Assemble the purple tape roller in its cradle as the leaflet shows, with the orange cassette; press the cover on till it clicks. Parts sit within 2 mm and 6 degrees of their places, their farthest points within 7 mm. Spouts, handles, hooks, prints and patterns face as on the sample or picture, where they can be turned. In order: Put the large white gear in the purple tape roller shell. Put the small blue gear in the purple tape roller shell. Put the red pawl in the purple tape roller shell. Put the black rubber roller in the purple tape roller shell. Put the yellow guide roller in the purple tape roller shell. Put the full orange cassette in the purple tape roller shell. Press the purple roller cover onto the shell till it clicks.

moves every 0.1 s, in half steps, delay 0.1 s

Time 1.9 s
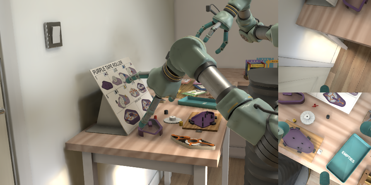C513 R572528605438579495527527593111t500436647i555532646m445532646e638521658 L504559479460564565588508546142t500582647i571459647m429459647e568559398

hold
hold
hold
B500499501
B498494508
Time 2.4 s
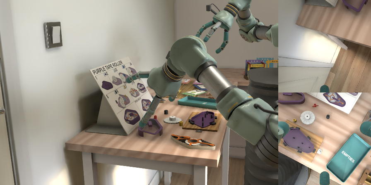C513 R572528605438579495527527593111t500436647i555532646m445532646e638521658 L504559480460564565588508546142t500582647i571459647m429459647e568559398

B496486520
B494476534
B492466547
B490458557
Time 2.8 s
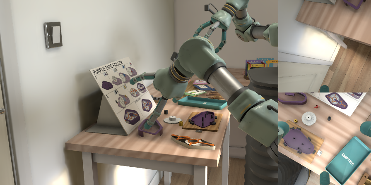C513 R570528604439579492521527594111t500436647i555532646m445532646e633521662 L509559476456564563586508551142t500582647i571459647m429459647e578559399

B489452565
B489449571
B489447575
B489446575
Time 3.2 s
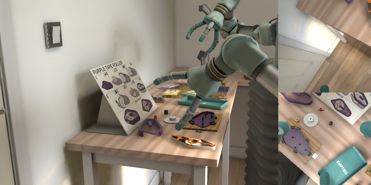C513 R563528608441578480503527596111t500436647i555532646m445532646e614521676 L528559470445564554574508566142t500582647i571459647m429459647e610559407

B489447573
B490451568
B490457560
B491464550
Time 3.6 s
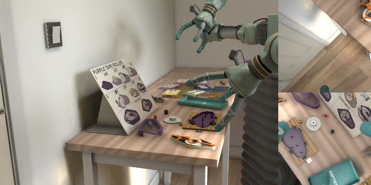C513 R554528609447578467482527594111t500436647i555532646m445532646e588521686 L550559467435564540558508581142t500582647i571459647m429459647e644559423

B493472540
B496481527
B498491513
hold
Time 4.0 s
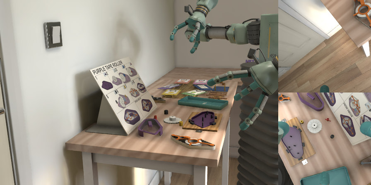C513 R549528609452578461470527591111t500436647i555532646m445532646e573521689 L562559467430564532547509588142t500582647i571459647m429459647e661559435

hold
hold
hold
hold
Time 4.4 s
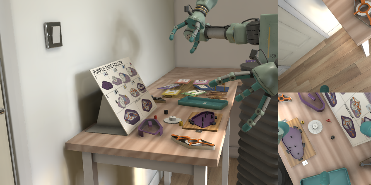C513 R549528607452579461470527591111t500436647i555532646m445532646e573521689 L563559466430564531547508588142t500582647i571459647m429459647e662559435

hold
hold
hold
hold
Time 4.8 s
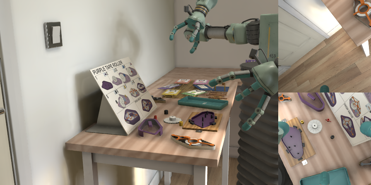C513 R549528608452578461470527591111t500436647i555532646m445532646e573521689 L563559467430564531547508588142t500582647i571459647m429459647e662559435

hold
hold
R497512495499506496500t500509500i495497500m505497500
R491528486496512489500t500515500i489494500m511494500
R481550473494524478500t500513500i489494500m511494500
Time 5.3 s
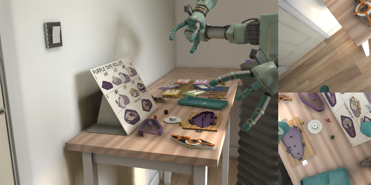C513 R548528608452579461471527592110t500438647i555532646m445532646e573521689 L563559466430564531547508588142t500582647i571459647m429459647e662559435

R473566464492536470500t500506500i489494500m511494500
R470574459491546465500t500502500i489494500m511494500
R470576457491552463500t500501500i490494500m510494500
R476572460492554461500t500504500i490494500m510494500
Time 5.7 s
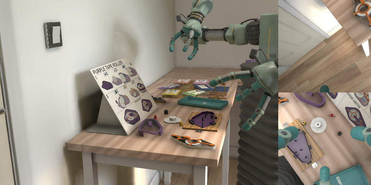C513 R544539602458584466493534594082t500450647i542524646m458524646e566526682 L563559466430564531547508588142t500582647i571459647m429459647e662559435

R477570462494554462500t500511500i491495500m509495500
R477566464495556464500t500512500i496497500m504497500
R477566464499556467500t500512500i496498500m504498500e466524441
R479564465500558469500t500505499i491495498m509495498e470512451
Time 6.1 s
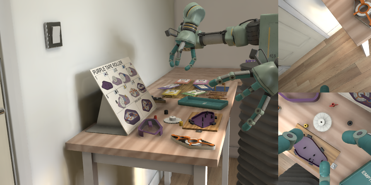C513 R540552596469592475532535588060t500459647i531518647m469518647e559532672 L563559466430564531547508588142t500582647i571459647m429459647e662559435

R481564465500558469500t500503500i498499500m502499500e473510447
R481564465502560470500t500507498i493496498m507496498e474512449
R481566465504560472500t500501500i503502501m497502501e474510447
R481570465506560473500e476512448
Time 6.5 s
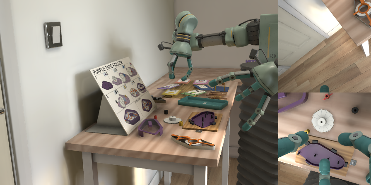C513 R536564589481597484566525571048t500466646i527516646m473516646e554534663 L563559466430564531547508588142t500582647i571459647m429459647e662559435

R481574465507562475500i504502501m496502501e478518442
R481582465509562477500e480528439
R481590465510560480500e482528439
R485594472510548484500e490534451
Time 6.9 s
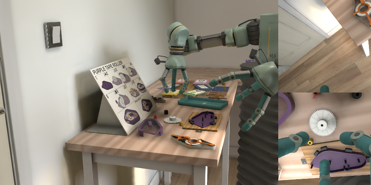C513 R533577583492600494590510542051t500466646i529517646m471517646e550537654 L563559466430564531547508588142t500582647i571459647m429459647e662559435

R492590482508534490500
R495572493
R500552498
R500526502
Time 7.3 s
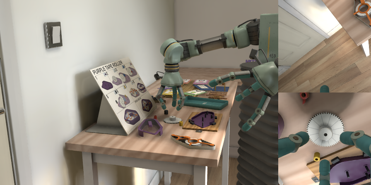C513 R531593579500600500598500520052t500466646i529517646m471517646e549543647 L563559466430564531547508588142t500582647i571459647m429459647e662559435

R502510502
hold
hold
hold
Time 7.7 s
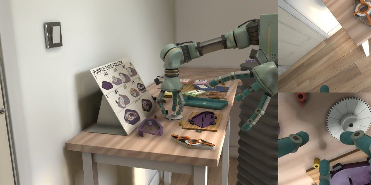C513 R530597579500600500598500519052t500466646i529517646m471517646e550545647 L563559466430564531547508588142t500582647i571459647m429459647e662559435

R505488513500504500500
R509482526500510500500
R516482550498522500500
R521492566498528500500
R520504561500526500500
